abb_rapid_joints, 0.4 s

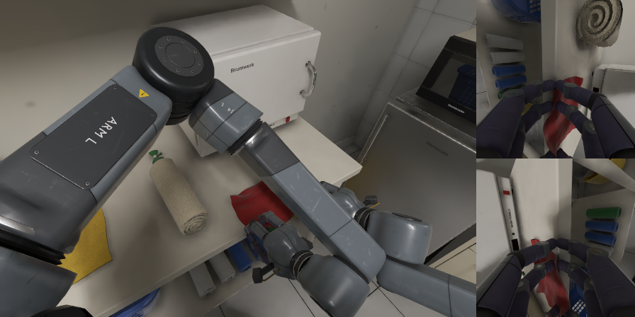R joints 50 73 -94 130 4 -22 -122, 556 -79 15, 57 57 -59, -42 -41 -81, 0, tips 22 -5 176, 22 10 177, -22 11 177, -22 -9 177. L joints 98 -1 -124 109 -115 106 158, 431 45 9, 58 58 -58, 41 41 82, 0, tips 22 8 176, 22 -10 176, -22 -13 176, -22 9 176. Torso joints 664. Head 14 47. Camera 127 18 606, 66 17 -73, 25 -97 0
T_ROB_R: MoveAbsJ [50.1,73.5,-93.5,129.9,3.9,-21.7,-121.6], vmax, fine, tool0;
T_ROB_R: g_MoveTo 0.0;
T_ROB_R: Set_thumb [22.0,-4.9,176.0];
T_ROB_R: Set_index [22.1,10.3,176.8];
T_ROB_R: Set_middle [-22.1,10.7,176.6];
T_ROB_R: Set_ring [-22.1,-8.7,176.9];
T_ROB_L: MoveAbsJ [97.8,-1.5,-123.6,109.3,-115.2,106.3,158.2], vmax, fine, tool0;
T_ROB_L: g_MoveTo 0.0;
T_ROB_L: Set_thumb [22.0,7.7,176.2];
T_ROB_L: Set_index [22.1,-9.9,176.2];
T_ROB_L: Set_middle [-22.1,-13.1,175.7];
T_ROB_L: Set_ring [-22.1,8.9,176.0];
Set_torso [664.0];
Set_head [14.3,47.1];

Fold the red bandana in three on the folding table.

T_ROB_R: MoveAbsJ [50.0,73.0,-93.3,129.5,3.6,-21.5,-121.4], vmax, fine, tool0;
T_ROB_R: Set_thumb [22.0,0.5,173.0];
T_ROB_R: Set_index [22.1,-1.5,172.1];
T_ROB_R: Set_middle [-22.1,-0.2,172.3];
T_ROB_R: Set_ring [-22.1,2.5,171.8];
T_ROB_L: MoveAbsJ [97.6,-1.6,-123.6,109.1,-115.2,106.2,158.2], vmax, fine, tool0;
T_ROB_L: Set_thumb [21.9,4.2,175.7];
T_ROB_L: Set_index [22.1,-1.4,176.3];
T_ROB_L: Set_middle [-22.1,-4.4,175.7];
T_ROB_L: Set_ring [-22.1,4.3,176.2];
